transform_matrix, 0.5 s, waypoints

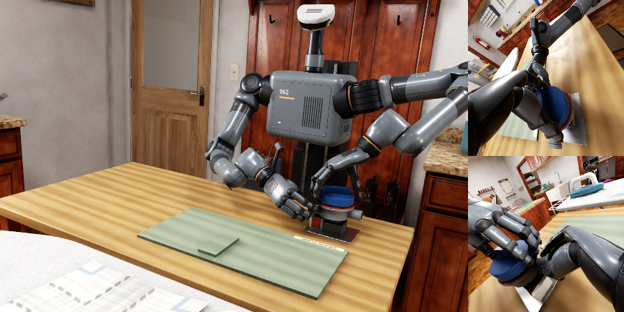R 459 218 71, -42 75 -50, 87 48 -1, 14, tips 17 32 123, 25 61 125, 6 64 125, -13 56 121. L 413 267 112, 1 -1 -100, -52 85 -1, 96, tips 17 12 122, 29 -103 125, 6 -105 125, -18 -105 121. Base. Camera 1419 617 455, -80 -55 -24, -58 81 6
right matrix: -0.237 0.875 -0.422 0.459 0.444 0.484 0.754 0.218 0.864 -0.009 -0.503 0.071; gripper: 0.014; thumb: 0.017 0.032 0.123; index: 0.025 0.061 0.125; middle: 0.006 0.064 0.125; ring: -0.013 0.056 0.121
left matrix: -0.854 -0.519 0.008 0.413 -0.519 0.854 -0.006 0.267 -0.003 -0.010 -1.000 0.112; gripper: 0.096; thumb: 0.017 0.012 0.122; index: 0.029 -0.103 0.125; middle: 0.006 -0.105 0.125; ring: -0.018 -0.105 0.121
base: 0.000 0.000 0.000

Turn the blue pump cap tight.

right matrix: -0.236 0.876 -0.420 0.459 0.445 0.482 0.755 0.218 0.864 -0.009 -0.503 0.071; gripper: 0.000; thumb: 0.022 0.061 0.111; index: 0.023 0.041 0.117; middle: 0.006 0.053 0.120
left matrix: -0.855 -0.519 0.008 0.413 -0.519 0.855 -0.006 0.267 -0.004 -0.010 -1.000 0.112; gripper: 0.090; thumb: 0.017 0.009 0.123; index: 0.028 -0.103 0.124; middle: 0.006 -0.095 0.125; ring: -0.017 -0.096 0.121
